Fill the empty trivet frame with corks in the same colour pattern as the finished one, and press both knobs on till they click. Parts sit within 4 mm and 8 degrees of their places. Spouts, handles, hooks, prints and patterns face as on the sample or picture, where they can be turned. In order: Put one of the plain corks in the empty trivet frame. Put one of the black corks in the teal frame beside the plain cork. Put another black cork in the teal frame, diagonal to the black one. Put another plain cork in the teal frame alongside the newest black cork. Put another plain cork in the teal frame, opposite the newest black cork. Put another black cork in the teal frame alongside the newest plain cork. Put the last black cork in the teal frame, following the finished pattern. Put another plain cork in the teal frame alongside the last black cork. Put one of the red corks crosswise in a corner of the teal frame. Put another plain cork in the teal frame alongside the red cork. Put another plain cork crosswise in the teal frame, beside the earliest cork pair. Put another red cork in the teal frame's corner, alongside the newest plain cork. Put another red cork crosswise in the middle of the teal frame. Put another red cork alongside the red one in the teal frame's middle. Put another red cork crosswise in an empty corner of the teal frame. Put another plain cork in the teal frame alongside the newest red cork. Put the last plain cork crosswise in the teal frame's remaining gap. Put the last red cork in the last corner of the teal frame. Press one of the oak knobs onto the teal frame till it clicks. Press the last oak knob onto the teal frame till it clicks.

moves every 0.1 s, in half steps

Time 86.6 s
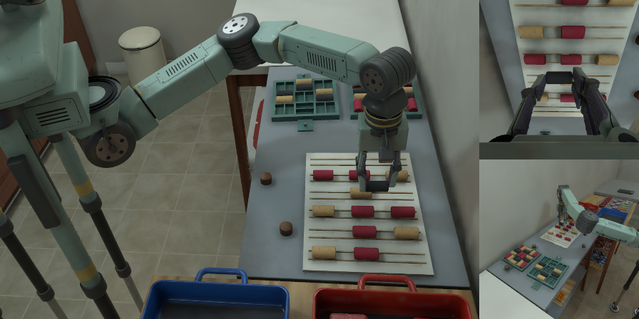C542 R549678424501600500401501512045e486630489

R468502611
R468500611
R468500611
R469500613501498502500
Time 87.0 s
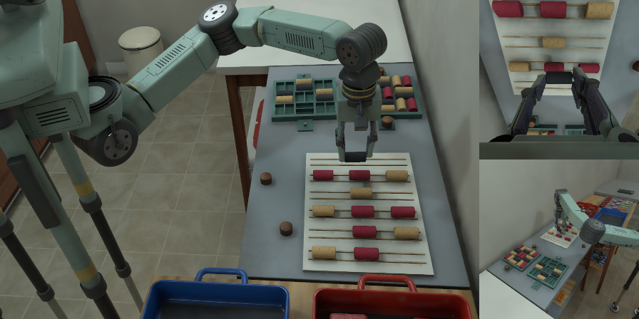C542 R543678445501600500401501511045e474631507

R469500613
R468500611
R469500607
R468500611500498500500
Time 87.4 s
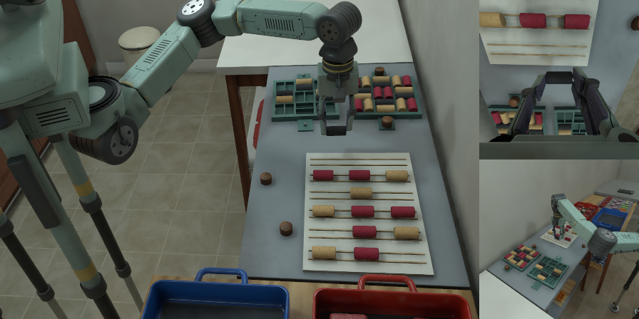C542 R536678468500600500401500510045e460632520

R468500611
R467500610e437516541
R469500609
R470502611501498502500
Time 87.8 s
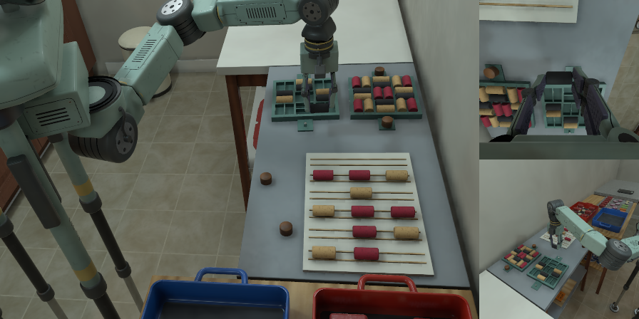C542 R528678495501600500400501509045e446635529

R471506607
R473516591
R478524569e460502514
R488528539e474492505
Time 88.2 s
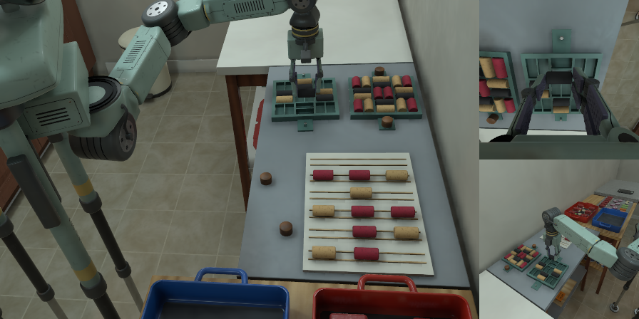C542 R523681514500600499400500509045e436637534

R496526516e486492502
R501520502e498498501
hold
R500504500
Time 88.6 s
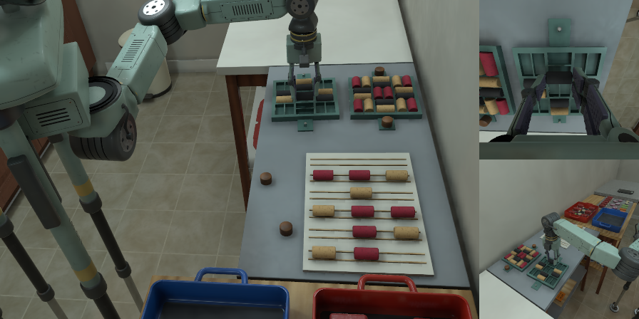C542 R522685516500600500400500509045e435636534

hold
hold
hold
R499508498
R499516498
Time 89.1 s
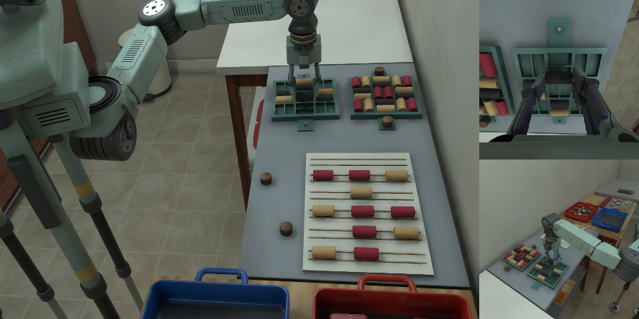C542 R522686516500600500400500509045e435637534

R498522499
R500522500
R500518500
R500514500500500500510
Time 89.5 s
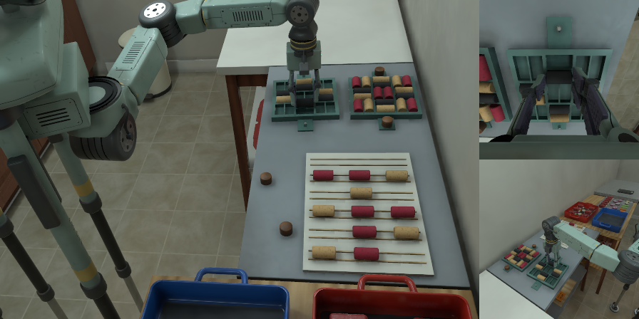C542 R522690516500600500400500508045e434639534

R500508500500500500507
hold
R500500500
R500498500
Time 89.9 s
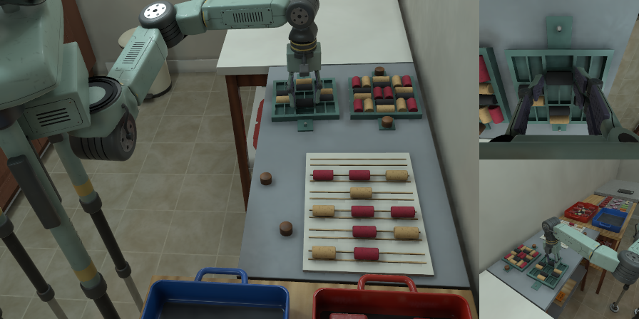C542 R522691516500600500400500508052e434639535

R500486500
R500476500500500500477
R500478500
R500490500
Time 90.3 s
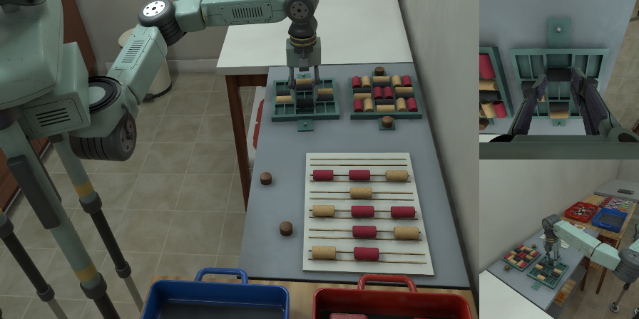C542 R522687516500600500400500508042e434637534

R500500500501498498500
R500504500501498496500
R498506501499500496500
R498510501
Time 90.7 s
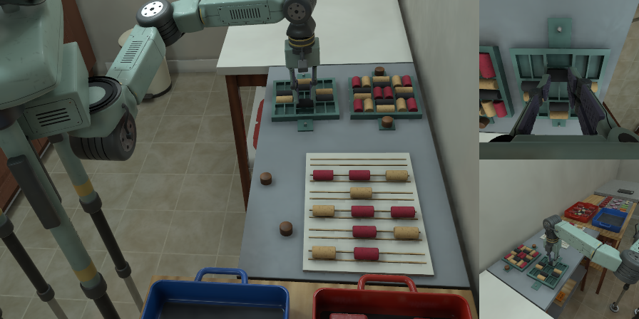C542 R522688516502600500400502508029e433638535

R500516500
R502518499
R502524499
R500526500
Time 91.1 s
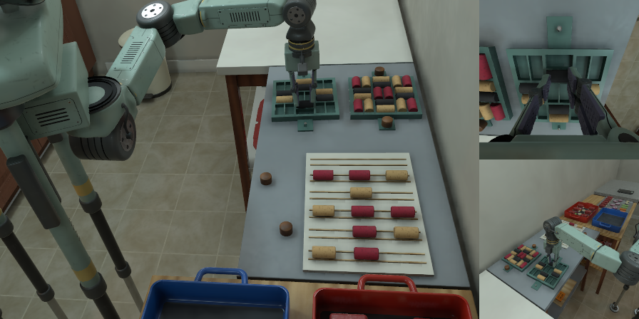C542 R522690516502600500400502508029e433639535

R500522500
hold
hold
R502498499
R503480495500500500525
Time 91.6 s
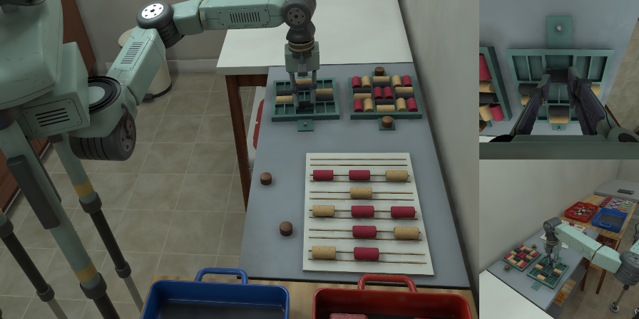C542 R522690516502600500400502508029e433639535

R513460480
R523450458500502500500
R540464432
R550484415
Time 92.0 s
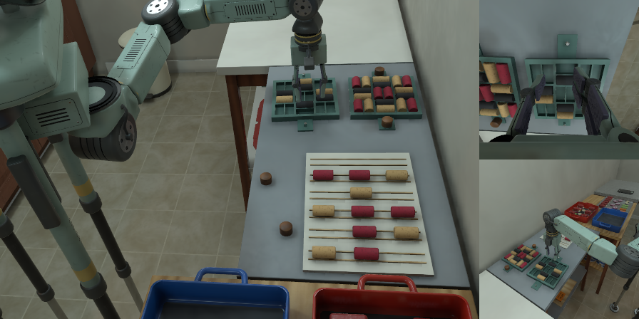C542 R527682508502600500400502509052e439635532

R555494405
R557498402500502500500
R558502400
R559502402500502500500
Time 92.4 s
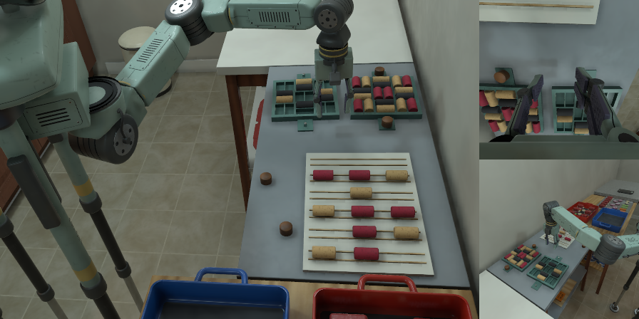C542 R539682487501600500400501510054e456633523

R555500405
R557500402500502500500
R557500402
R557500402
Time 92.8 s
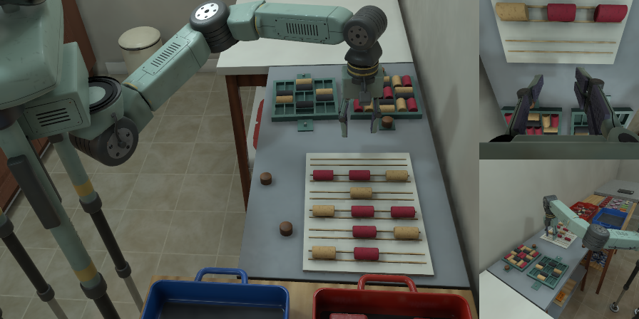C542 R551682467501600500401501511054e472633510

R557500402500500500500
R554502407500502500500
R549506417
R539510434
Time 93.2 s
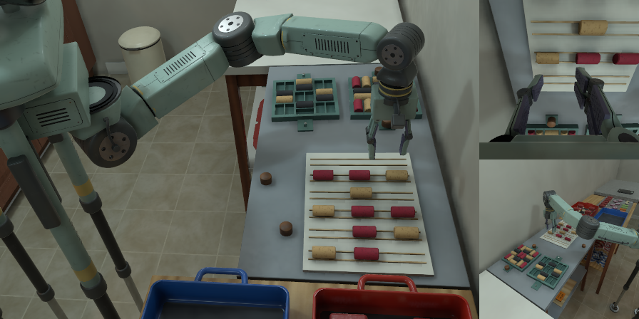C542 R562682447500600500401500512054e485634493

R524516462
R511520480
R503516497
R500508500
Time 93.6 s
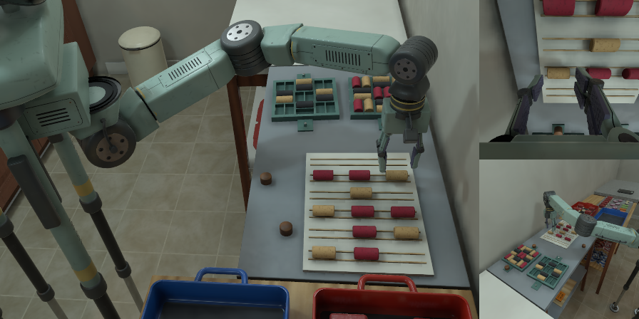C542 R565685442500600500401500512054e488635488

R500504500
R500502500
hold
hold
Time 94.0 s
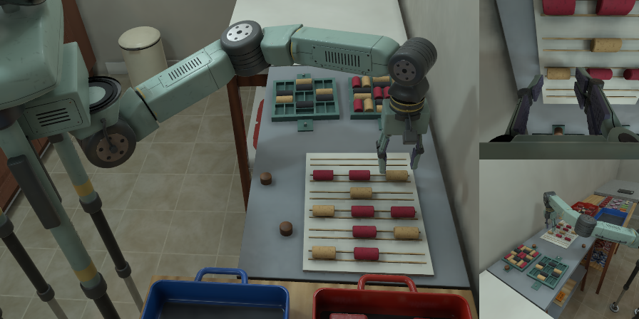C542 R565686442500600500401500512054e488636488

R500508500
R502516501
R502520501
R501520502
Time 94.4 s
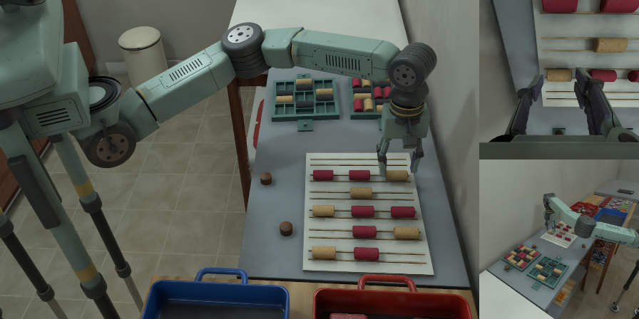C542 R566689442500600500401500512054e488637488

R500516500
R500510500
R500504500
hold
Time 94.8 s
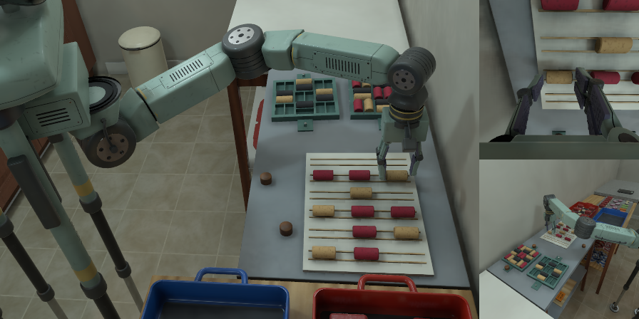C542 R566691442500600500401500512054e489638489

R500502500500500500487
hold
hold
hold
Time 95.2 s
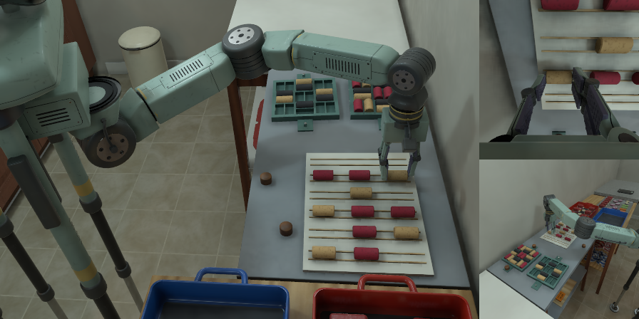C542 R566691442500600500401500512045e489638489

R500498500
R500486500
R499470502500500500495
R491452513
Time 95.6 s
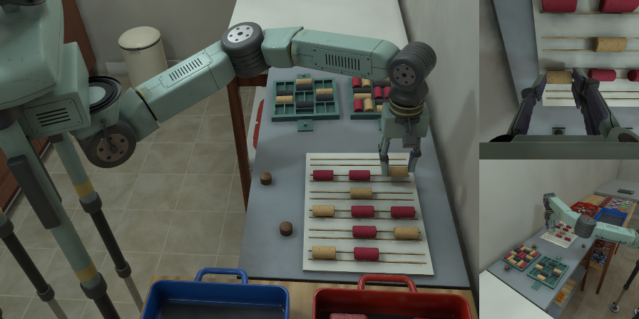C542 R566688442500600500401500512045e488637488

R481440528
R464450556500498500500
R450468579
R443486590
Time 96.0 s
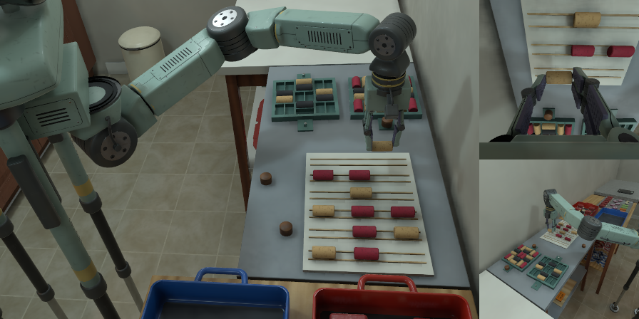C542 R557678455501600500401501511045e481631498

R441496590
R438500593499498502500
R440500593
R440500595501498502500
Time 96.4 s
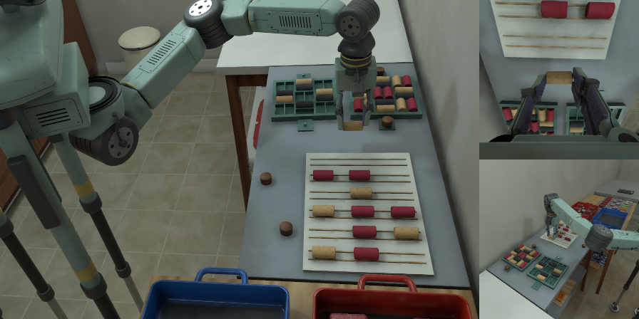C542 R544678474501600500400501510045e467631514

R440502595
R440502593
R440500595501498502500
R442502592
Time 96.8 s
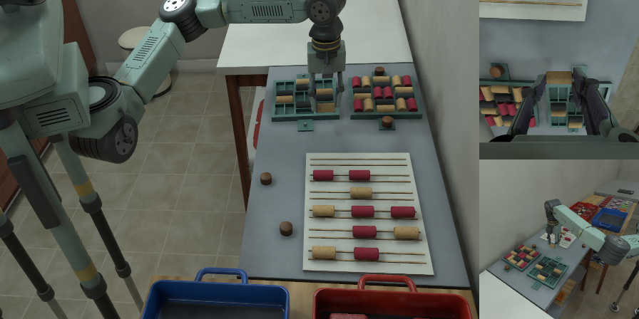C542 R532678494501600500400501509045e450631526

R444506587
R451516575
R462526557
R480530531
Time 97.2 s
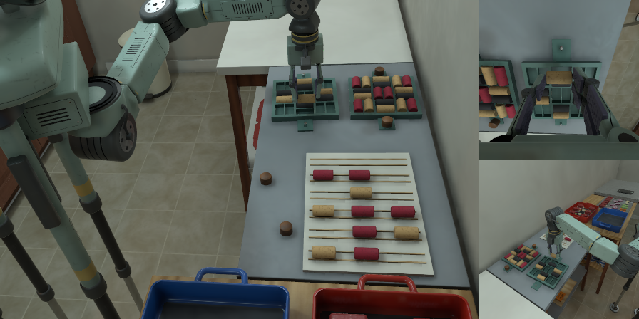C542 R522682509500600500400500509045e437634533

R493526510500498500500
R499518502
R500510500
hold
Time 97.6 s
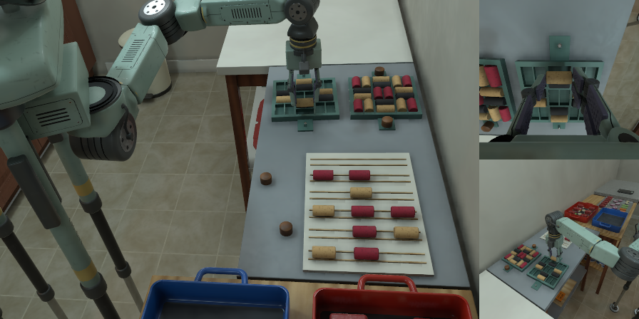C542 R522685509500600500400500508045e435636534

hold
R500500500
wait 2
R500508500
R500516500
R500522500
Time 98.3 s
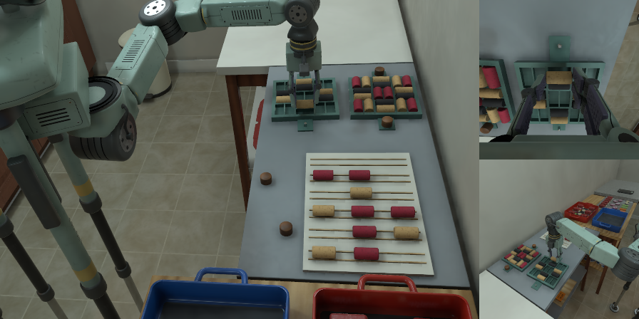C542 R522687509500600500400500508045e435637534

R500520500
R500516500
R500512500500500500510
R500508500500500500507
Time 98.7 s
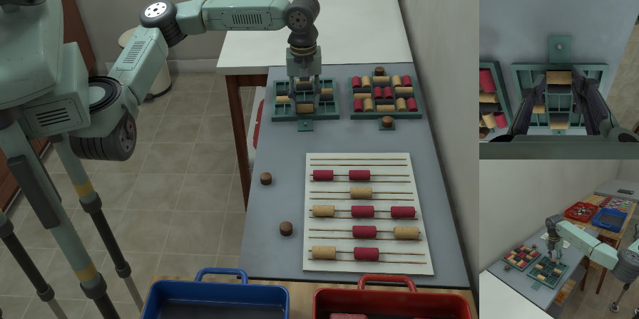C542 R522690509500600500400500508045e435639534

hold
hold
R500496500
R500486500
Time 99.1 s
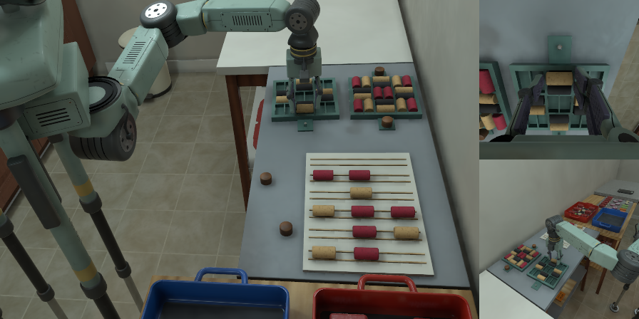C542 R522691509500600500400500508052e435639534

R500476500500500500477
R500478500
hold
R500502500499500498500
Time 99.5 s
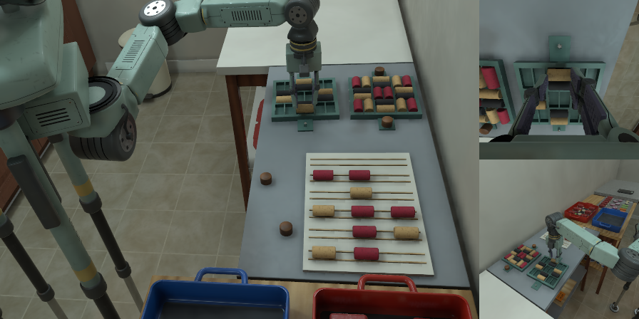C542 R522687509500600500400500508033e435637534

R500506500499500496500
R498506501
R498508501
R500514500
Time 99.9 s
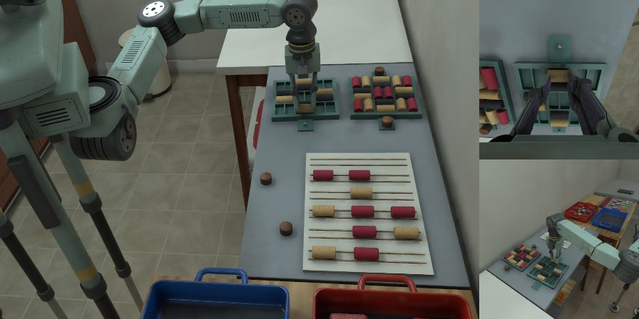C542 R522688509502600500400502508029e434638534

R500520500
R500524500
R501526502
R501520502500500500500
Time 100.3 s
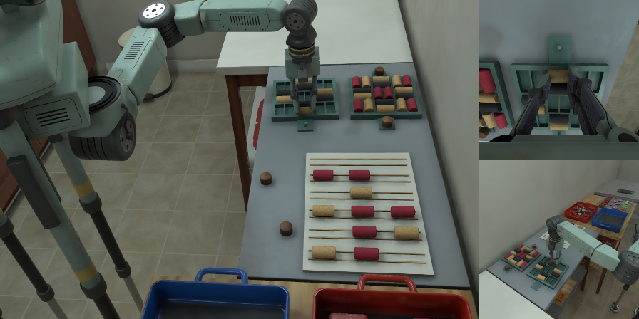C542 R522690509502600500400502508029e434639535

hold
hold
R500498500
R501480498500500500525
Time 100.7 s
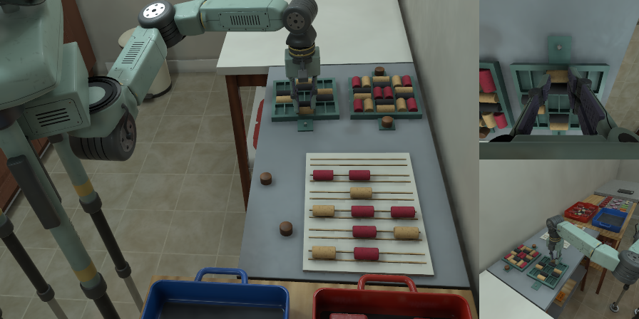C542 R522690509502600500400502508029e434639535

R501460477
R502450451500502500500
R506464419
R508484400501502502500
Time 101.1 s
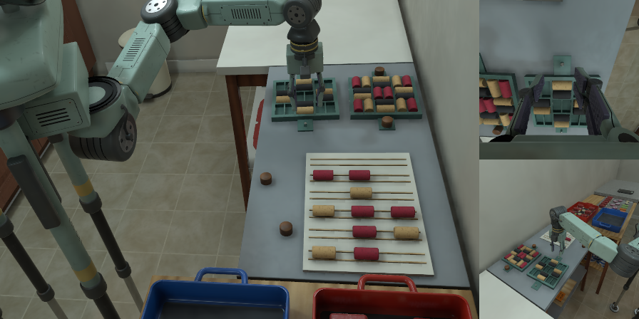C542 R522682497502600500400502509054e438634532

R509496387
R508498385501502502500
R507500388
R506502384498502501500
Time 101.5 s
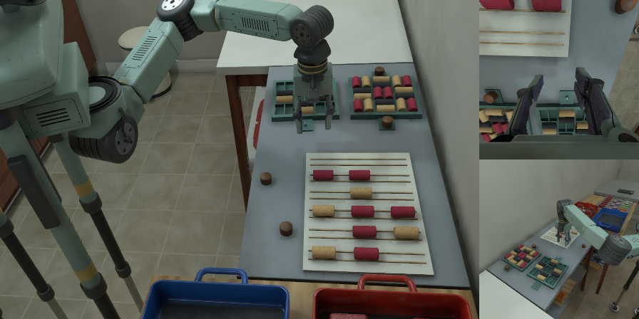C542 R524682476501600501400501510054e449631526

R507502388498502501500
R507502390
R507504404500502500500
R505510424
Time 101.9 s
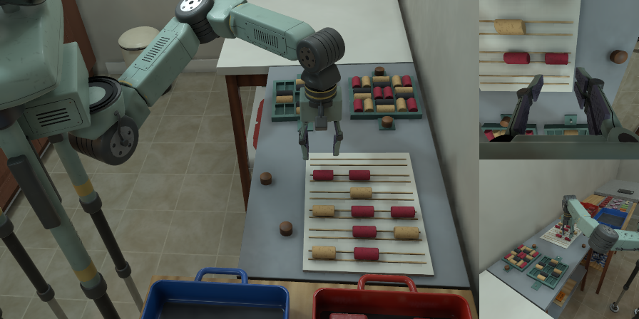C542 R525682451501600501401500511054e462628517

R503516453
R501520477
R502516493498500501500
R500508500
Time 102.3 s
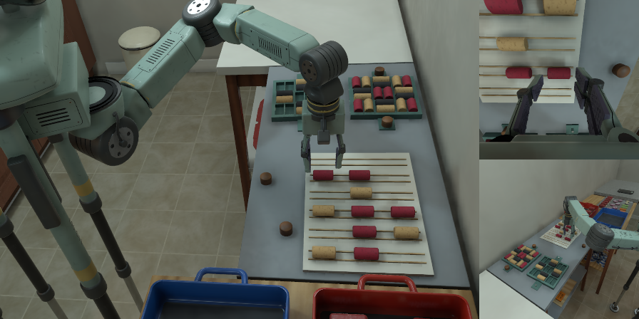C542 R526686446500600500401500511054e466629514

R501502502
hold
hold
R500508500
R500518500
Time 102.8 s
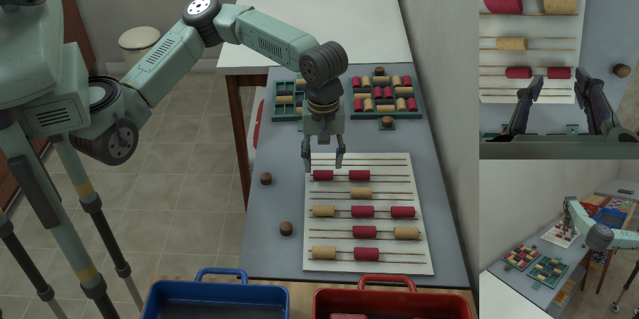C542 R526686447500600500401500511054e466630514

R501522502
R502520501
R500516500
R499510498
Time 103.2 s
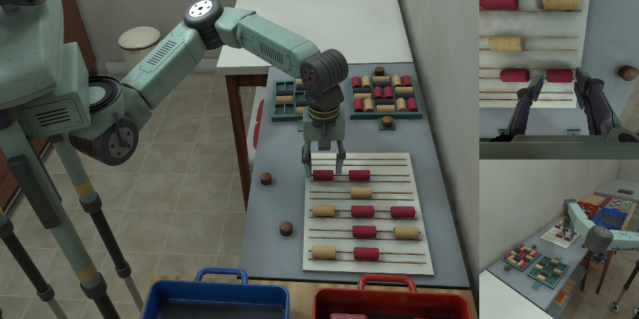C542 R526691447500600500401500511054e466632515

R500506500
hold
hold
R500500500500500500487
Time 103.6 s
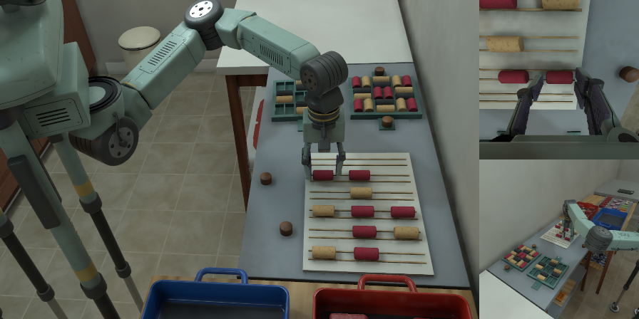C542 R526691447500600500401500511054e467632515

hold
hold
hold
R500498500
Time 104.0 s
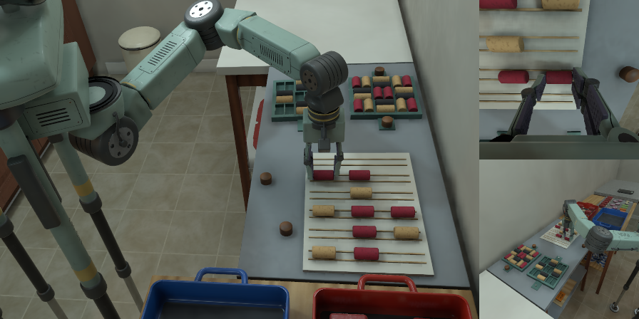C542 R526691447500600500401500511045e467632515

R500486500500496500500
R499470502500492500495
R497454511500484500500
R495446524500474500500
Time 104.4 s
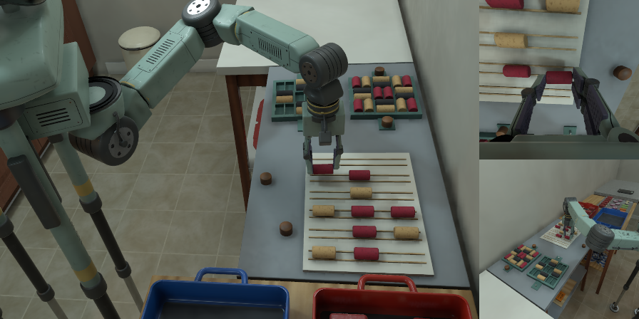C542 R526686448501600500400500505045e465629515

R490452551500466500500
R486466575500462500500
R484482588500460500500
R483494591500458500500
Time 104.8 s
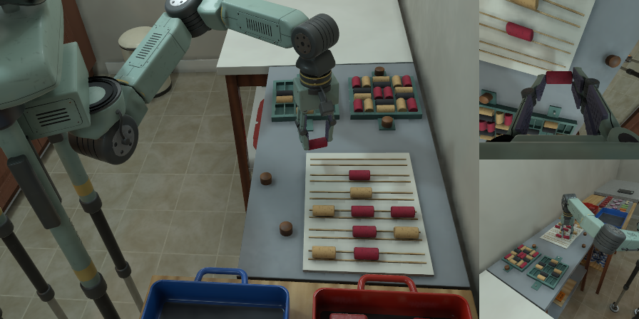C542 R523678462501600500402501478045e455625521

R480500589501460502500
R481500593501460502500
R483500591500460500500
R481500593500460500500
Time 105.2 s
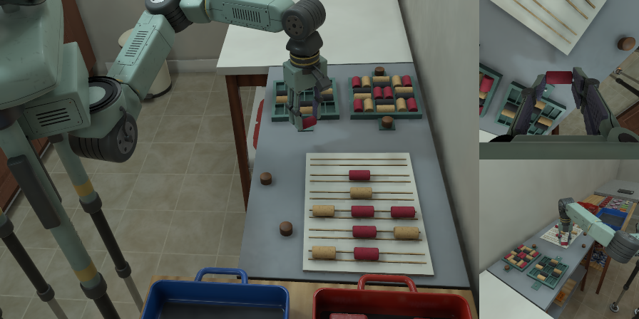C542 R519678481500600500413500451045e442625527

R481500591500460500500
R483500592502460501500
R483500592502460501500
R483500591500460500500
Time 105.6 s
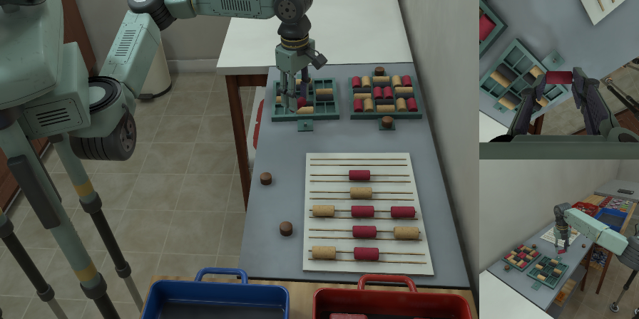C542 R515678500500600500431500428045e431625531

R482500589500460500500
R481500593502458499500
R483500591502460499500
R483500591500460500500
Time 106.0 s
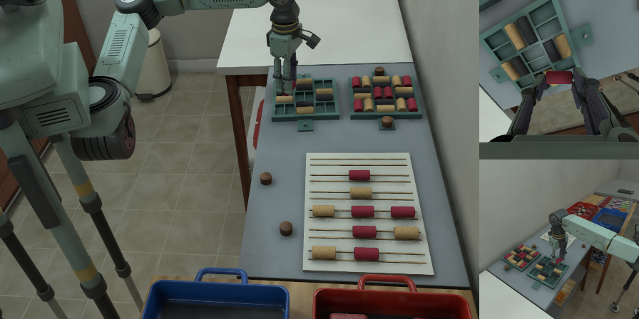C542 R512678519500600500455500411045e422625533

R481504591500460500500
R482508587502462499500
R485516571502466499500
R491524555500472500500
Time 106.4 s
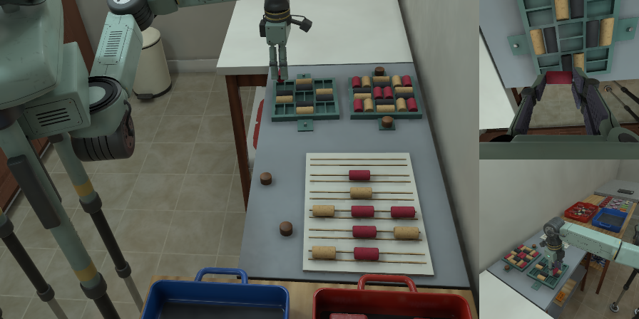C542 R508680537500600500482500402045e418626534

R495528533500480500500
R499526511502490499500
R500518500502496499500
R500508500500498500500
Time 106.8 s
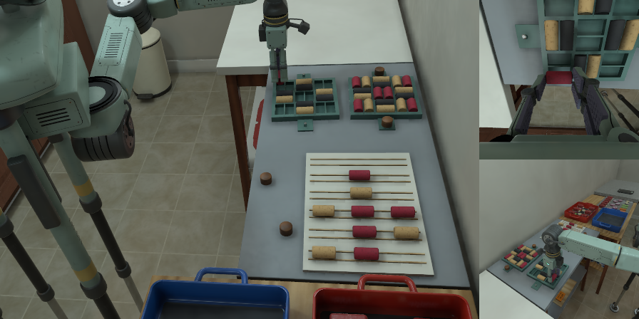C542 R507684541500600500491500400045e417628535

R500504500
hold
hold
hold
hold
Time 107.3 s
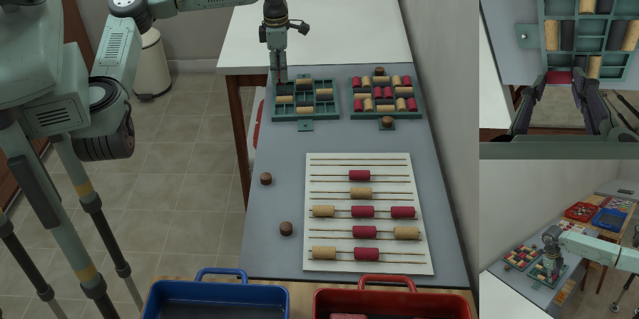C542 R507685541500600500492500400045e417628535

R499506498
R498516499
R498522501
R498520501
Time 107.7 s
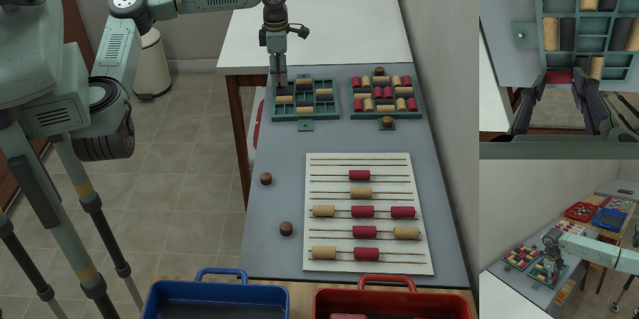C542 R507688541500600500492500400045e417629535

R498516501
R500512500500500500510
R500506500500500500507
hold
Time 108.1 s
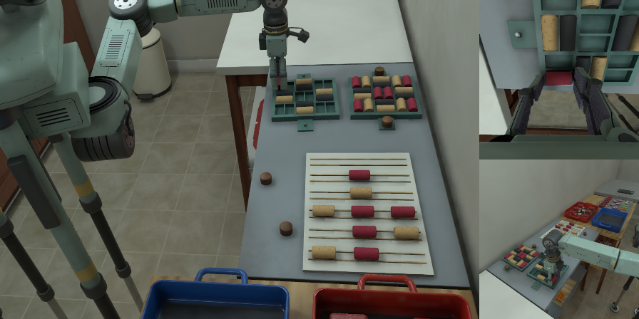C542 R507691541500600500492500400051e416630536

R500500500
R500498500
R500486500
R502476499500500500477
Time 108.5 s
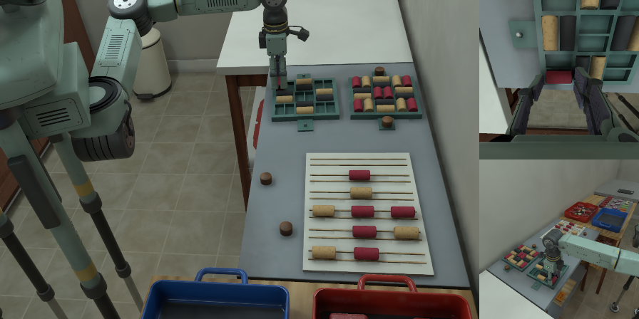C542 R507689541500600500492500400051e416630535

R502480499
R500490500
R500500500502500499500
R500504500504500501500
